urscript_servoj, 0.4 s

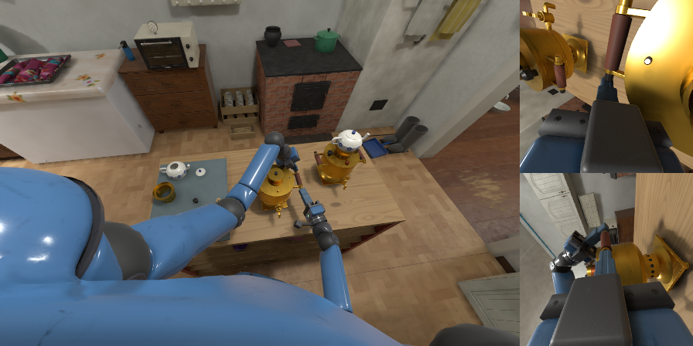R joints -7 -13 90 116 -27 -28, 526 -66 164, 85 53 0, 0 0 -100, 0. L joints -14 31 70 24 -82 -144, 643 -14 166, 19 -46 -87, -32 80 -50, 0. Torso joints 767. Base. Head 14 56. Camera 100 17 881, 55 14 -83, 25 -97 0
servoj([-0.1281, -0.2229, 1.5753, 2.0180, -0.4761, -0.4922]) # right
rq_move(255) # right
servoj([-0.2376, 0.5336, 1.2233, 0.4215, -1.4396, -2.5105]) # left
rq_move(255) # left
set_torso([0.767])
set_base([0.000, 0.000, 0.0000])
set_head([0.2510, 0.9708])

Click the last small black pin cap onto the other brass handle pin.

servoj([-0.0110, -0.2699, 1.6506, 1.8617, -0.5739, -0.4192]) # right
rq_move(168) # right
servoj([-0.2016, 0.6030, 1.1706, 0.4529, -1.4457, -2.5374]) # left
